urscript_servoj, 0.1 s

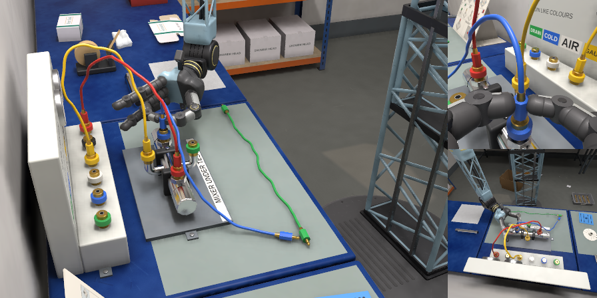R joints 33 89 2 92 -81 -78 90, 701 -79 917, 66 73 -18, 74 -67 -1, 9, tips 0 -19 157, 30 104 173, 0 13 159, -30 95 176. Torso joints 818. Base. Camera 998 957 1574, -33 -75 -57, -91 40 0
servoj([0.5814, 1.5458, 0.0333, 1.6048, -1.4173, -1.3552, 1.5633])
rq_move(240)
set_thumb([0.000, -0.019, 0.157])
set_index([0.030, 0.104, 0.173])
set_middle([0.000, 0.013, 0.159])
set_ring([-0.030, 0.095, 0.176])
set_torso([0.818])
set_base([0.000, 0.000, 0.0000])

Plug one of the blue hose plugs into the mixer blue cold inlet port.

servoj([0.5810, 1.5599, 0.0329, 1.5916, -1.4167, -1.3533, 1.5642])
rq_move(255)
set_thumb([0.000, 0.001, 0.144])
set_index([0.030, 0.108, 0.170])
set_middle([0.000, -0.019, 0.135])
set_base([0.000, 0.000, 0.0001])
